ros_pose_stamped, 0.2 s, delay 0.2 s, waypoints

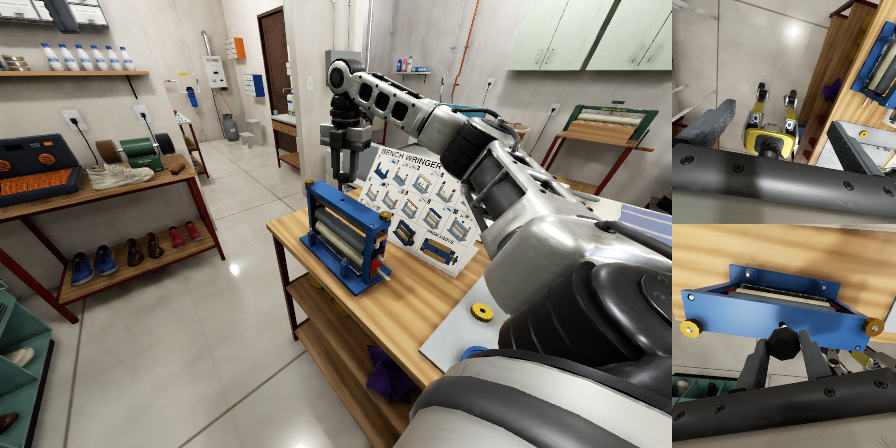R 507 -420 277, 0 0 -100, -95 -33 0, 36. L 403 15 531, 0 0 -100, 0 -100 0, 110. Base. Head -40 34. Camera 108 -57 496, 63 -53 -56, -64 -77 0
right_pose: {position: {x: 0.5074, y: -0.4197, z: 0.2767}, orientation: {x: -0.814, y: 0.581, z: 0.002, w: 0.001}}
right_gripper: {position: 0.0362}
left_pose: {position: {x: 0.4035, y: 0.0155, z: 0.5313}, orientation: {x: 1.000, y: 0.000, z: 0.001, w: 0.001}}
left_gripper: {position: 0.1100}
base: {forward: 0.0000, left: 0.0000, turn_left: 0.000}
head: {pan: -0.698, tilt: 0.600}

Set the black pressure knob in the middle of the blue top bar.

right_pose: {position: {x: 0.5103, y: -0.4169, z: 0.2622}, orientation: {x: -0.816, y: 0.577, z: 0.006, w: 0.001}}
right_gripper: {position: 0.0301}
left_pose: {position: {x: 0.4034, y: 0.0155, z: 0.5313}, orientation: {x: 1.000, y: 0.000, z: 0.001, w: 0.001}}
base: {forward: -0.0001, left: 0.0000, turn_left: 0.000}
head: {pan: -0.687, tilt: 0.600}
